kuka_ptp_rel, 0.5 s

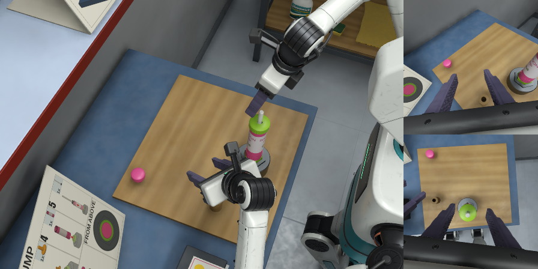R joints 146 19 -112 98 -53 84 81, 419 -68 309, 25 -6 -97, -23 -97 0, 71. L joints 56 38 -32 127 -118 94 26, 493 108 211, 57 -42 -71, -60 -80 0, 61. Torso joints 294. Base. Camera 302 650 1239, 19 -52 -84, -93 -36 1

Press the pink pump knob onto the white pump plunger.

R: PTP_REL {A1 0.17, A2 12.31, A3 -0.50, A4 8.64, A5 -11.66, A6 -7.60, A7 -18.16}
L: PTP_REL {A1 -3.60, A2 -5.95, A3 -8.52, A4 -13.20, A5 -19.51, A6 -9.30, A7 3.34}
